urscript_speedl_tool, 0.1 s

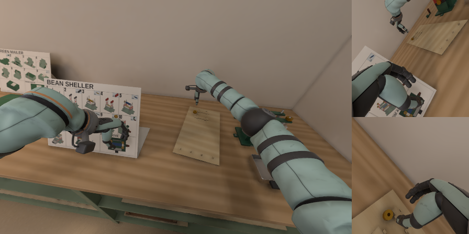R 146 374 628, 1 100 0, 13 0 99, 36, tips 12 15 105, 20 64 105, 5 64 105. L -171 314 251, 1 100 0, -44 1 -90, 30, tips 12 -18 105, 20 -61 105, 5 -61 105. Base. Camera 476, 3 63 78, 100 -5 0

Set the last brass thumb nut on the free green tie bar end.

speedl(in_tool([-0.010, 0.012, 0.010, 0.00, 0.00, 0.00]), a=5) # right
rq_move(140) # right
set_thumb([0.000, 0.000, 0.000]) # right
set_index([0.000, 0.000, 0.000]) # right
set_middle([0.000, 0.000, 0.000]) # right
speedl(in_tool([0.007, -0.015, 0.002, -0.02, -0.01, 0.00]), a=5) # left
rq_move(161) # left
set_thumb([0.000, 0.000, 0.000]) # left
set_index([0.000, 0.000, 0.000]) # left
set_middle([0.000, 0.000, 0.000]) # left
set_base([0.001, -0.003, -0.01])
